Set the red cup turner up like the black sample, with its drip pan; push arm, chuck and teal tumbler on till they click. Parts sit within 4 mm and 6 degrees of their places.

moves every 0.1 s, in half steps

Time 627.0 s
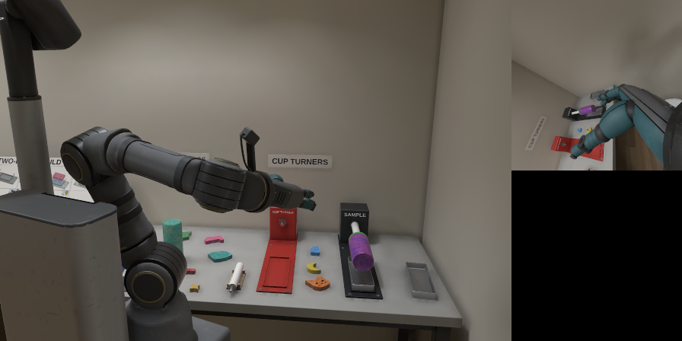C515 R511558440502512599591542493081t513490603i518589604m503590605e424544444

R502500502
R502496502
R502484502e500484500
R502464502e500466500
R502446502e500450500
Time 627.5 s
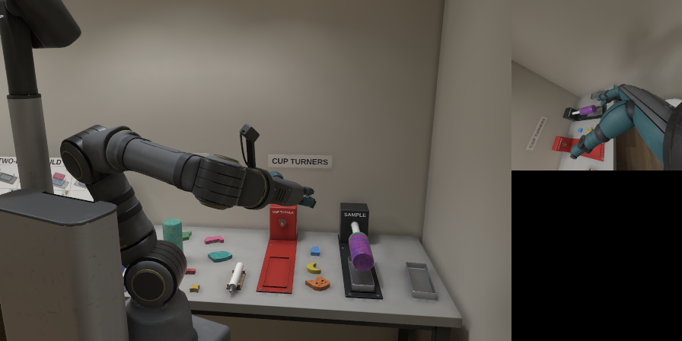C515 R511556440502512599591542493081t513490603i518589604m503590605e424543444

R502434502e500444500
R502434502e500442500
R502436502e500442500
R502440502e500442500
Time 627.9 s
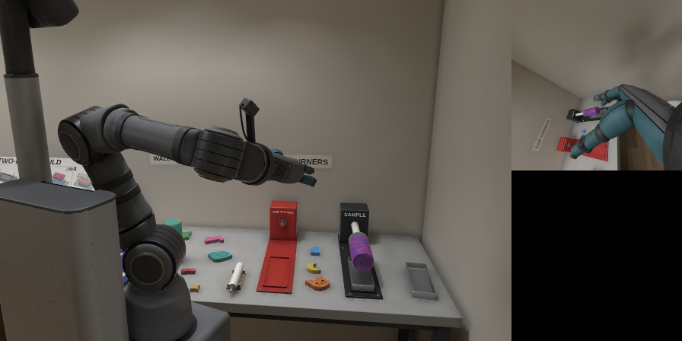C515 R511547440502512599591542493081t513490603i518589604m503590605e424534444

R502442502e500442500
R502442502e500442500
R502450502e500442500
R502464502e500450500
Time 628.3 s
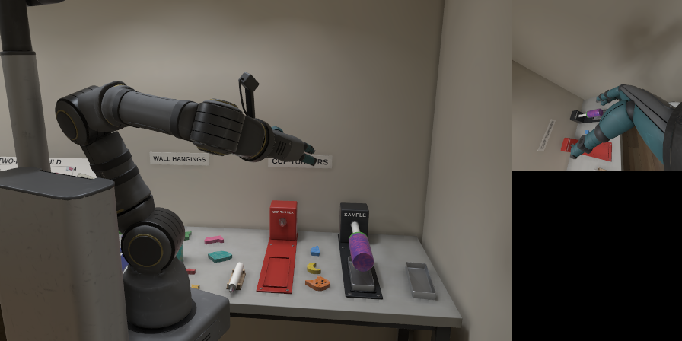C515 R511537440502512599591542493081t513490603i518589604m503590605e423525444

hold
hold
hold
hold
B500500501
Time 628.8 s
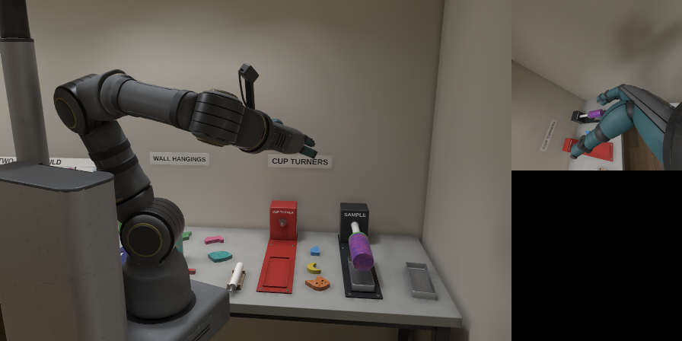C515 R511535440502512599591542493081t513490603i518589604m503590605e423521444

B501496509
B502489525
R506500500 B503481542
B504475556
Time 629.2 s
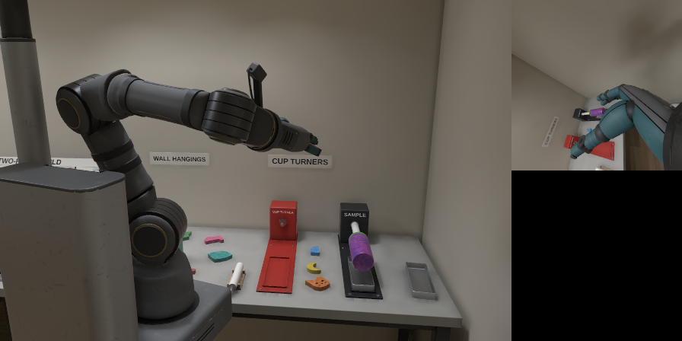C515 R513535443497512599591541498081t513490603i518589604m503590605e427521441

B505471565
B505470569
B505471567
B505474560
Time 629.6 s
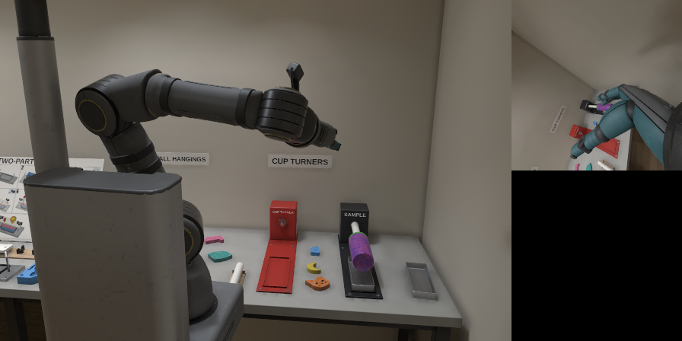C515 R523535454476512596589542517081t513490603i518589604m503590605e437521435

B504479548
B502487532
B501494514
hold
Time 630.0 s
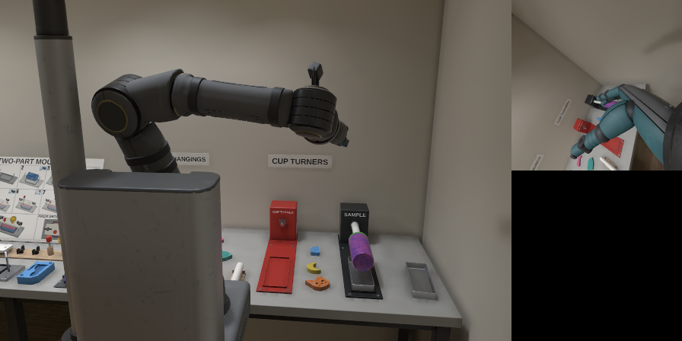C515 R527535460467512594587542526081t513490603i518589604m503590605e443521433

hold
hold
hold
hold
R508504504498502502500
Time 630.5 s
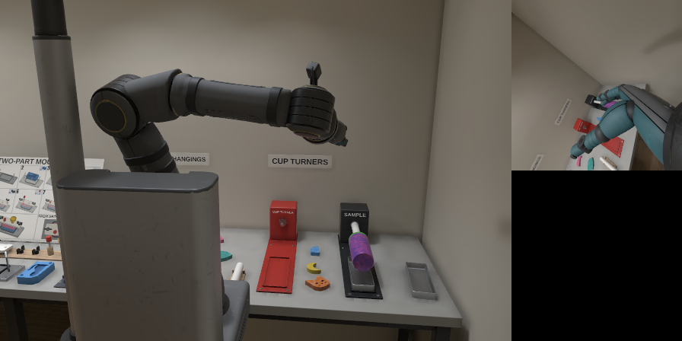C515 R526535460467512594587542525081t513490603i518589604m503590605e443521433

R524518507492504506500
R549538513481510513500
R579562519467516518500
R607586524455522521500e575480516
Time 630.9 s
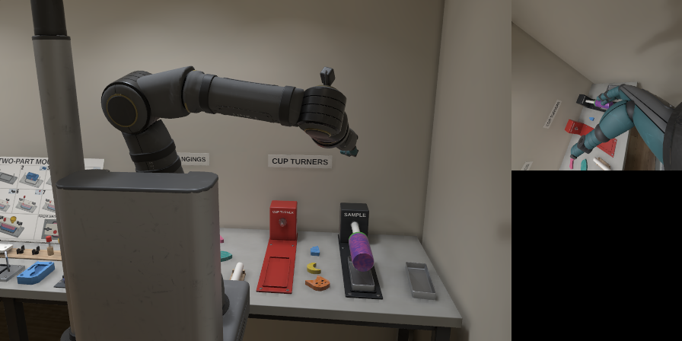C515 R534541462471520593585550516081t513490603i518589604m503590605e448519434

R629610528443526523500e593480524
R646630533433528518500e610484533
R658648537425528512500
R666658546420526501500
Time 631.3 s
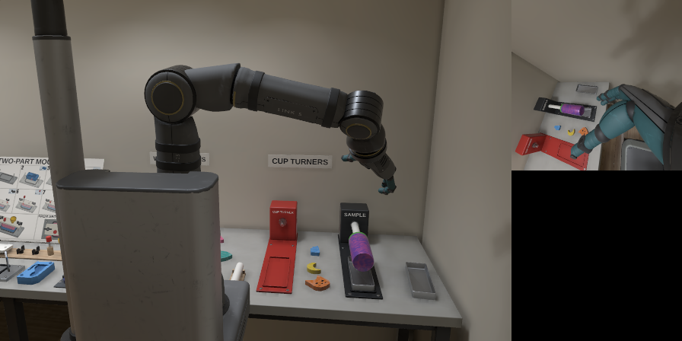C515 R553559465479545587580559489081t513490603i518589604m503590605e464516439

R667662558420520489500
R662660574423512479500
R653654593430502468500
R637646614440492460500
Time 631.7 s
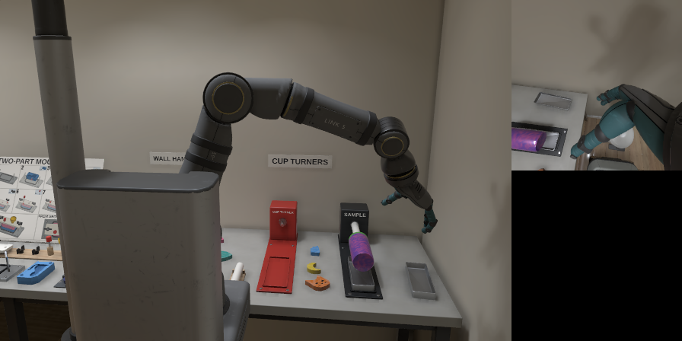C515 R579585474489578562582543461081t513490603i518589604m503590605e485519451

R616638633450482457500e599564596
R592630644462476458500e583570591
R567618646474472460500e567572582
R544604639484472465500e552568573
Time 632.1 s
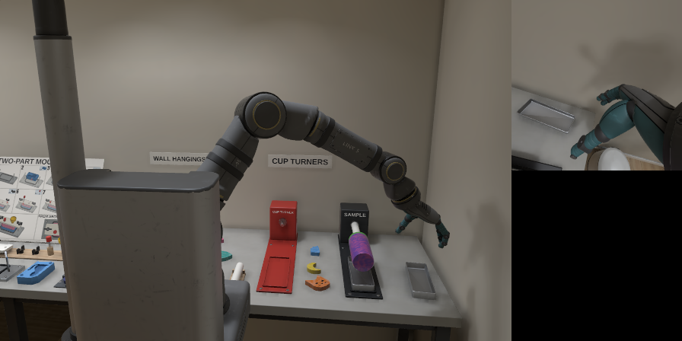C515 R597608497503591540593512465081t513490603i518589604m503590605e500530465

R527586622492474471500
R512566595497480478500
R504544564499486486500
R500522534500492492500
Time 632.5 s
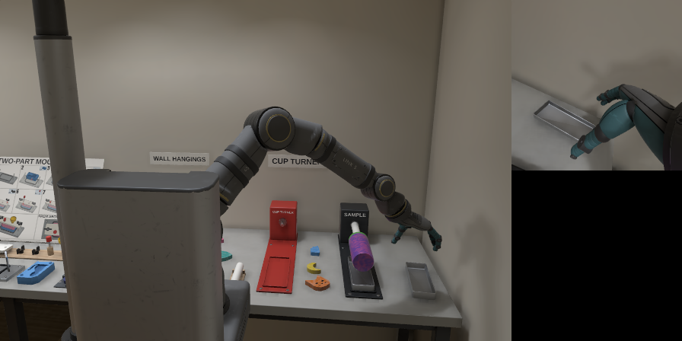C515 R600619511509592538597501475081t513490603i518589604m503590605e504538474

hold
R500502504
hold
hold
hold
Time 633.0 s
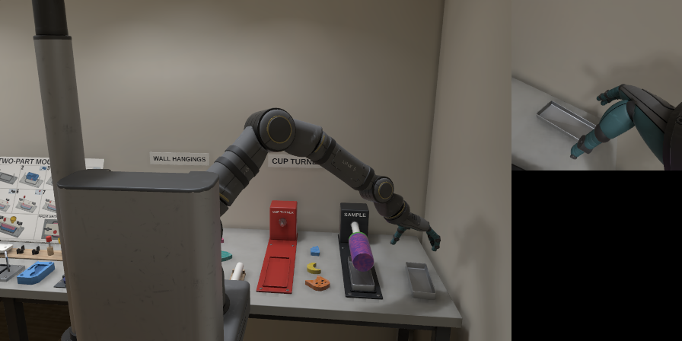C515 R600619512509592539597500477081t513490603i518589604m503590605e505539475

R500502502t500503501i500497501m500497500
Rt500505501i500495501m500495500
R500504502m500495500
Rt500504500i500496500m500495500
Rt500505501i500498501m500499500
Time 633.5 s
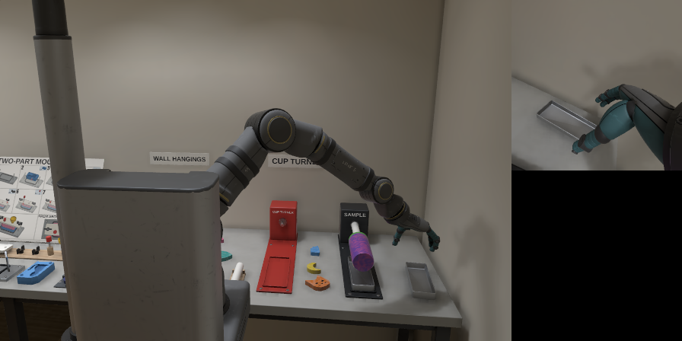C515 R600620512509592539597500477077t513495604i518584605m503584605e505539475

Rt500501500i500499500m500498500
hold
Rm500499500
R502502502
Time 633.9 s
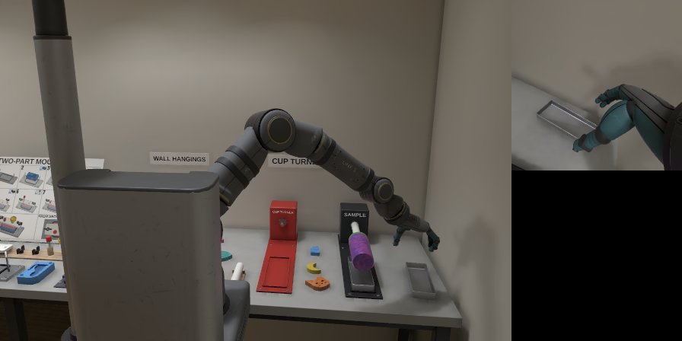C515 R600620512509592539597500477074t513496605i518582606m503583605e505539475

R510518507
R519540513
R533566522500498500500
R541586526
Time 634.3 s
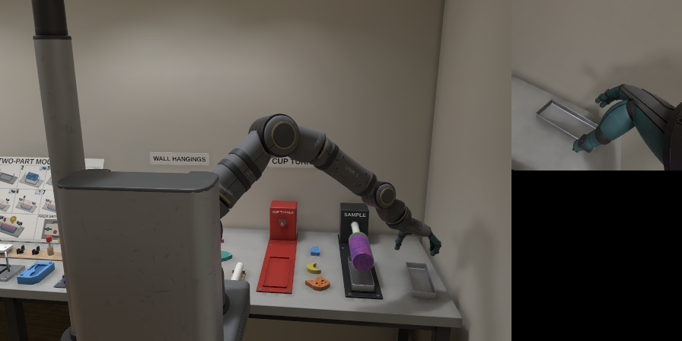C515 R602625514509592539597500477074t513496604i518582605m503583605e508543476

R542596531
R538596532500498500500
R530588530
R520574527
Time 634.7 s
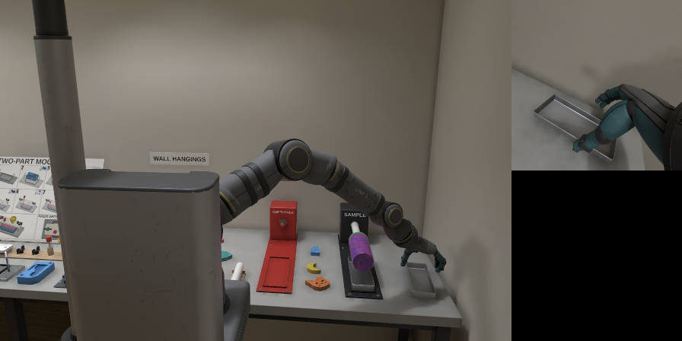C515 R608638518508592539598500478074t513496604i518582605m503583605e515557480

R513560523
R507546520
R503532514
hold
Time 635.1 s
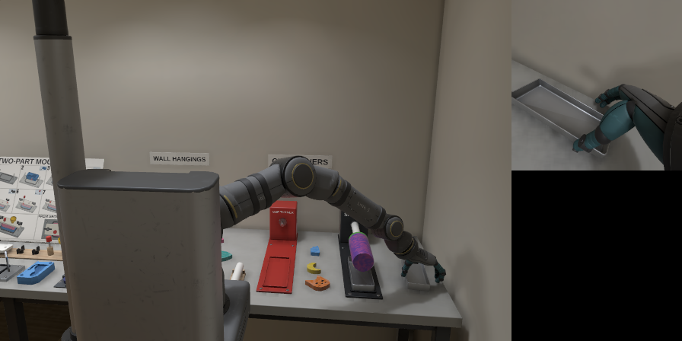C515 R610648522508592539598500478074t513496604i518582605m503583605e517566482

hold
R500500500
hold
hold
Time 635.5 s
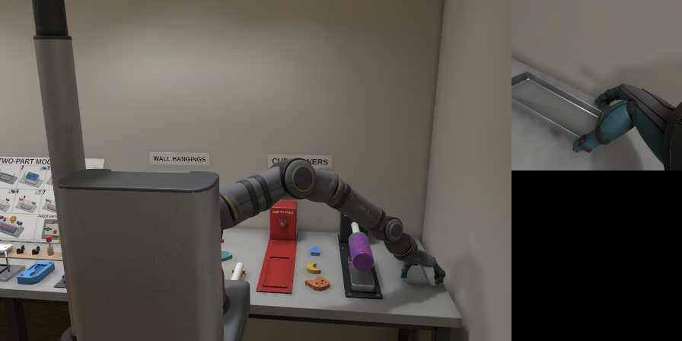C515 R610649522509592539598500478074t513496604i518582605m503583605e517567482

hold
R495496516500498500500
R494496530500496500500
R497496546
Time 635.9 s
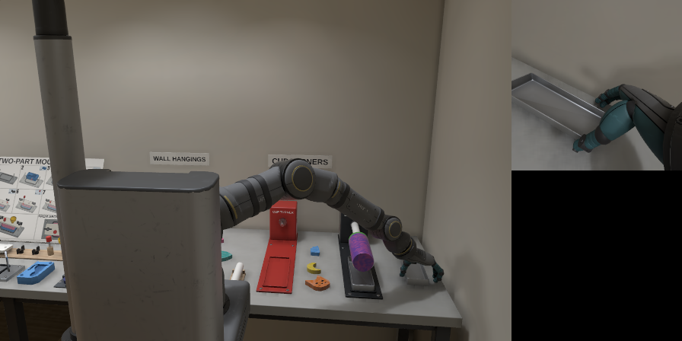C515 R610648524508592539598500479074t513496604i518582605m503583605e517567483

R503498552
R507500556
R509500557
R509500551
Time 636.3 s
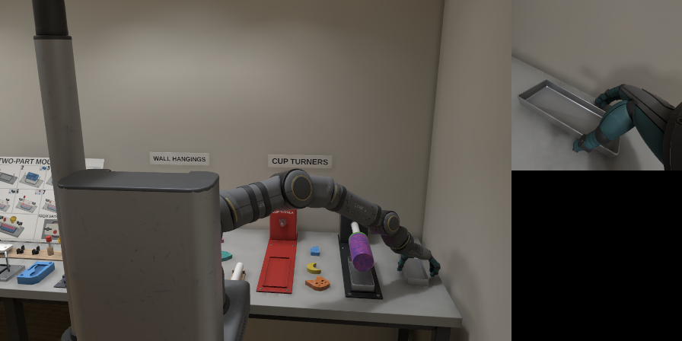C515 R611648533508592539598500480074t513496604i518582605m503583605e516574485

R506500542
R502500528
hold
hold
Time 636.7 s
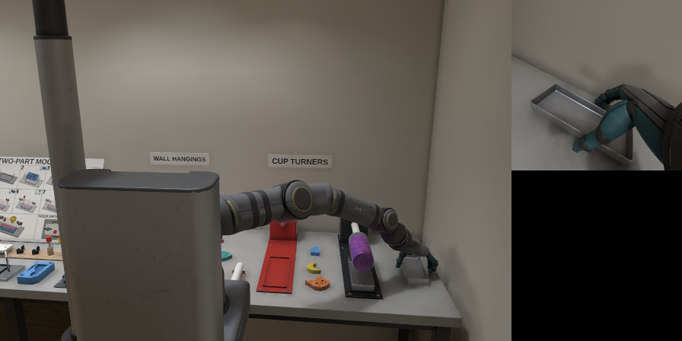C515 R611648537508592539598500480074t513496604i518582605m503583605e517581485

hold
hold
R502500508500498500500t500503500i500497500m500497500
R501502516500496500500t500505500i500495500m500495500
R501502516t500505500m500495500
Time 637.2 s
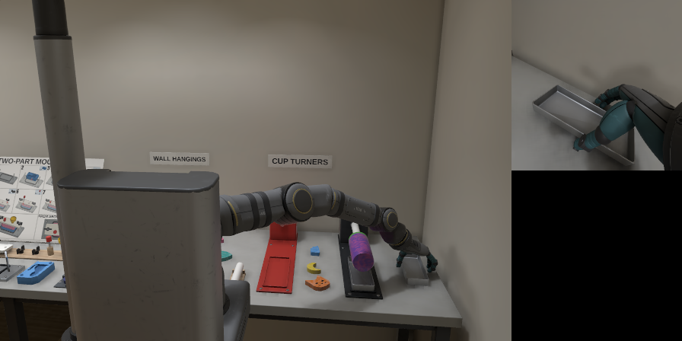C515 R611649538508592539598500481069t513498605i518580605m504580605e517583485

Rt500505500i500496500m500495500
Rt500505500i500495500m500495500
Rt500505500m500495500
Rt500505500i500495500m500495500
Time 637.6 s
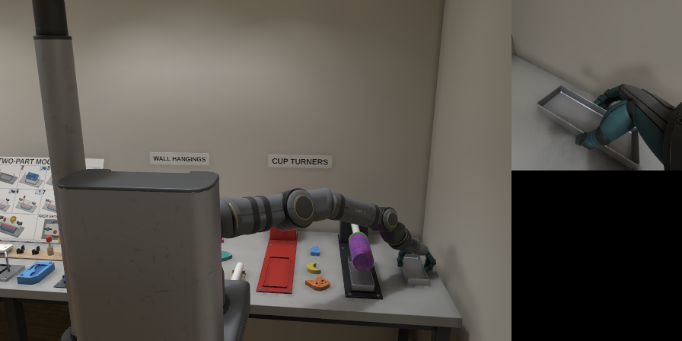C515 R611649540507592539598500482058t513504605i518574605m504574605e517586484

Rt500505500i500495500m500495500
Rt500501500i500499500m500499500
Rt500505500i500498500m500499500
Rt500510500i500496500m500498500
Rt500513500i500494500m500497500
hold
Ri500492500m500495499
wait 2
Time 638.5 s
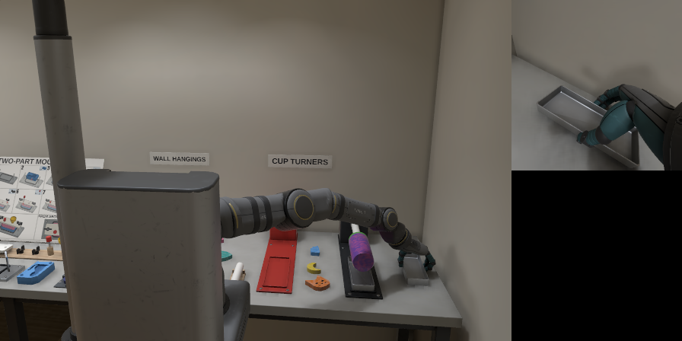C515 R611649540507592539598500482054t513506605i518572605m504573605e517586484

R498474500
R494446500
R480416501
R460398500
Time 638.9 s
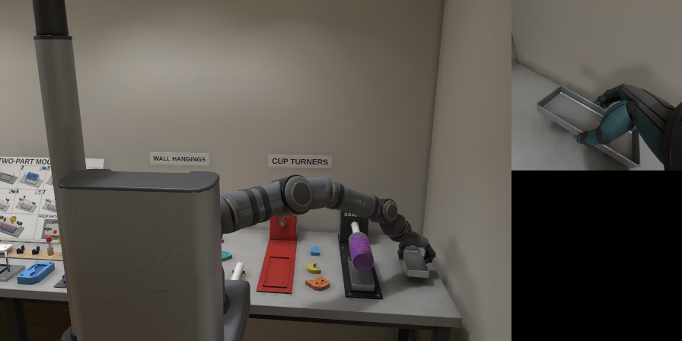C515 R610641540507592539598500482054t513506605i518572605m504573605e516578485

R432392500
R410392499500498500500
R390398497
R378406497
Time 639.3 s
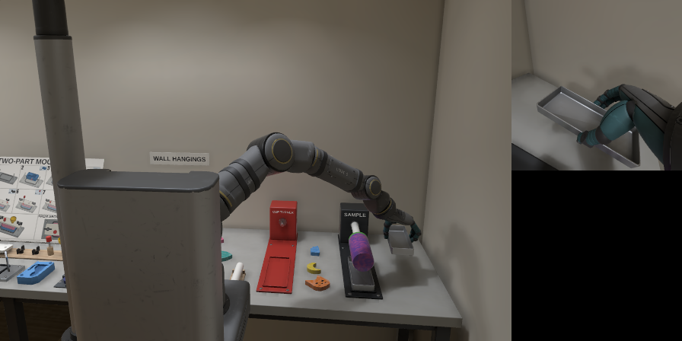C515 R597624539508592539598499482054t513506605i518572605m504572605e506555489

R368420496498498502500
R360436496
R354456495498498502500
R350472495
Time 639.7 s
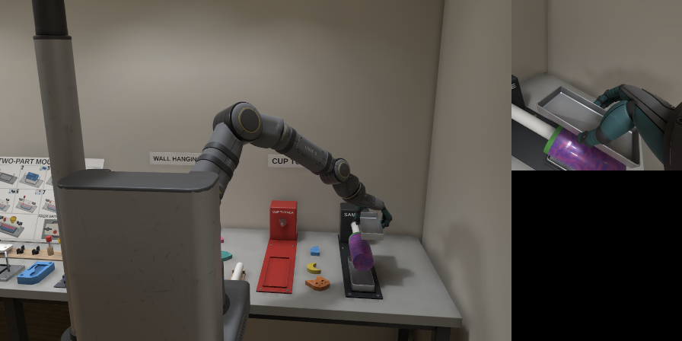C515 R575614539507592539599500483054t513506605i518572605m504572605e488538488

R348482495500498500500
R346490495500498500500
R346498495
R348508495498498502500
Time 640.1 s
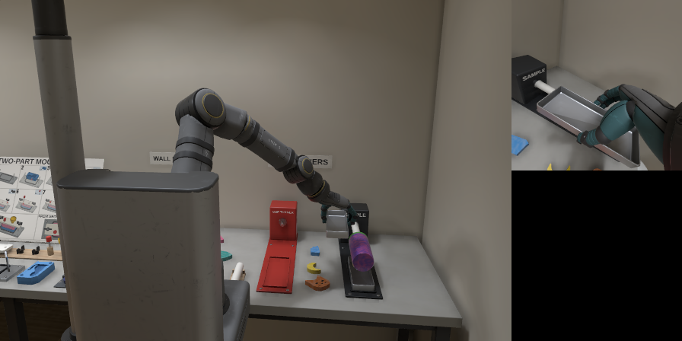C515 R551613538507592540599500484054t513506605i518572605m504572605e468530486

R352524495
R358542498498498500500
R364562498498498500500
R374576497
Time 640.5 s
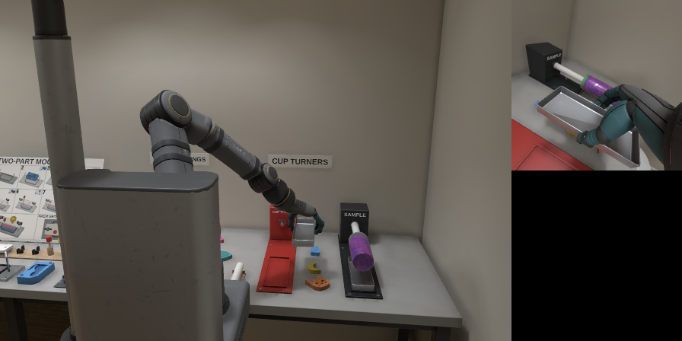C515 R531619537506592539599500485054t513506605i518572605m504572605e450531484

R386586497500498500500
R400592496500498500500t501512499m500496500
R426588498
R452582497
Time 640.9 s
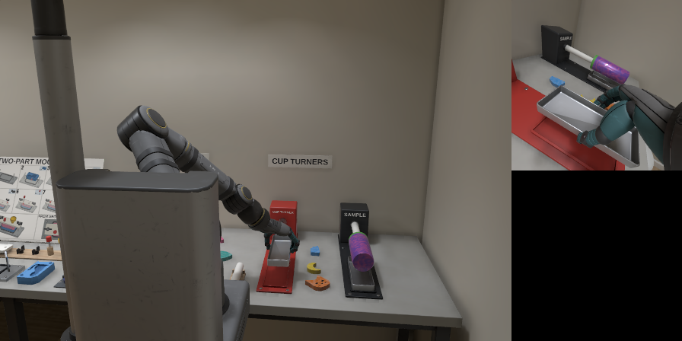C515 R514634537506592539599499486054t513506605i518572605m504573605e436540486

R476568499
R492556498
R498536500
hold
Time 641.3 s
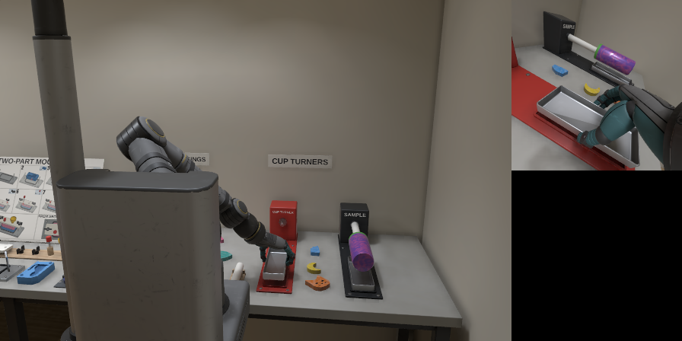C515 R512642537506592539599500486054t513506605i518572605m504573605e434546490

hold
hold
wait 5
R504506502
R506512502502500502500
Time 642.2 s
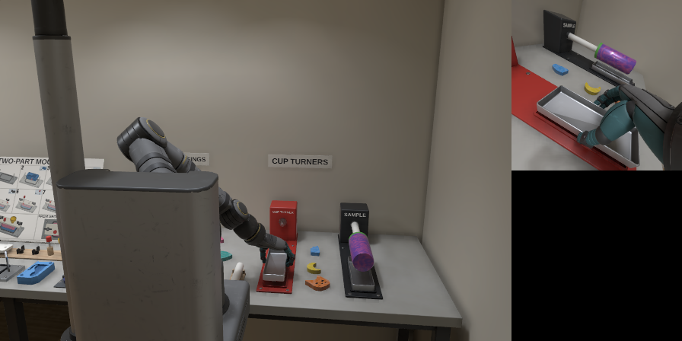C515 R512643537506592539599500487054t513506605i518572605m504573605e434547491

R506516502
R506518502
R504516502
R502516502
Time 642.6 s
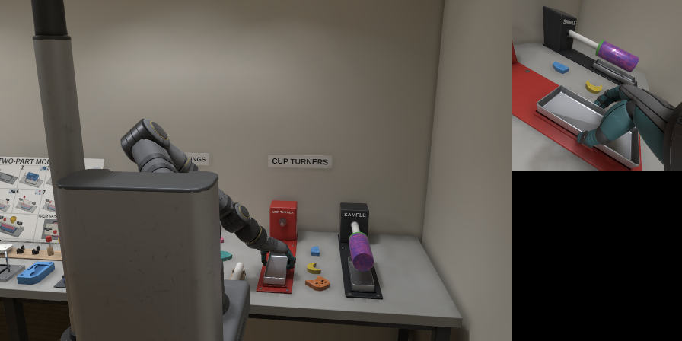C515 R512646537505592540599501487054t513506605i518572605m504573605e436548493

hold
hold
hold
Rt501509500i499495500m500497500
Rt500503500i500498500m500499500
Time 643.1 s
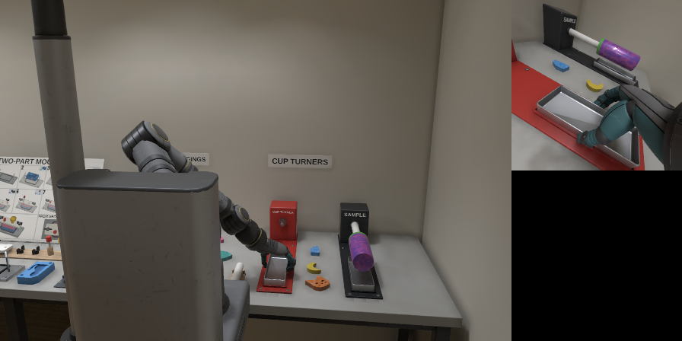C515 R512647537505592540599500487054t513506605i517572605m504573605e436549493

Rt500499500i500501500m500501500
Rt500499500i500501500
Rt500498500i500502500m500502500
Rt500498500i500503500m500503500
Rt500494500i500506500m500507500
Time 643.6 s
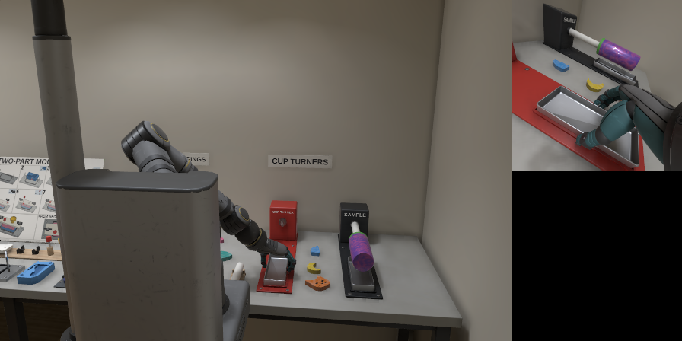C515 R512647537505592540599500487059t513503605i518575605m504575605e436549493

Rt500492500i500508500m500511500
R502500500m500507500
hold
Rt500499500
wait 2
